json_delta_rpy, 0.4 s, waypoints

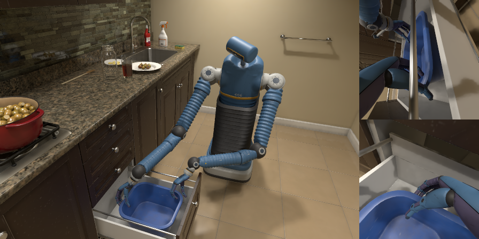R 994 -560 136, 42 18 -89, -1 -98 -21, 47, tips 15 10 144, 23 72 142, 6 72 142, -11 73 138. L 820 -242 148, 38 20 -90, -55 83 -5, 51, tips 15 -8 144, 23 -74 142, 6 -75 142, -10 -75 137. Camera 1909 70 1335, -84 -26 -47, -31 95 3

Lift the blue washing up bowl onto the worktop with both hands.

{"right": {"position": {"x": -0.4, "y": 0.3, "z": -11.4}, "grip": 0.28, "thumb": {"thumb_x": -0.6, "thumb_y": 7.0, "thumb_z": -0.3}, "index": {"index_x": 0.0, "index_y": -8.1, "index_z": 0.0}, "middle": {"middle_x": 0.0, "middle_y": -8.1, "middle_z": 0.0}, "ring": {"ring_x": 0.0, "ring_y": -8.1, "ring_z": 0.0}}, "left": {"position": {"x": -0.7, "y": 0.4, "z": -10.9}, "grip": 0.30, "thumb": {"thumb_x": 0.0, "thumb_y": -5.3, "thumb_z": 0.1}, "index": {"index_x": 0.0, "index_y": 9.0, "index_z": 0.0}, "middle": {"middle_x": 0.0, "middle_y": 8.5, "middle_z": 0.0}, "ring": {"ring_x": 0.0, "ring_y": 8.8, "ring_z": 0.0}}}
